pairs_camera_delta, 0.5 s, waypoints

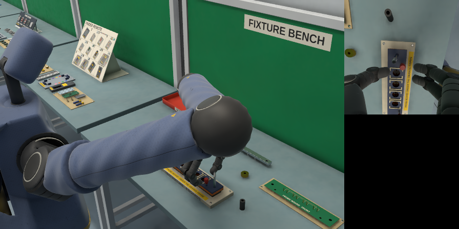R 114 218 1348, 6 87 49, -80 34 -50, 53, tips 0 -38 163, 15 37 164, -15 36 164. Base. Camera 927, -5 -87 -49

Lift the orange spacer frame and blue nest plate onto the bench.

position x=-21 y=-35 z=+27 rotation rx=-0.3 ry=+0.0 rz=+0.0 thumb thumb_x=+0 thumb_y=+0 thumb_z=-1 index index_x=+0 index_y=+0 index_z=+0 middle middle_x=+0 middle_y=+0 middle_z=+0 | base forward=+0 left=+1 turn_left=+0.0
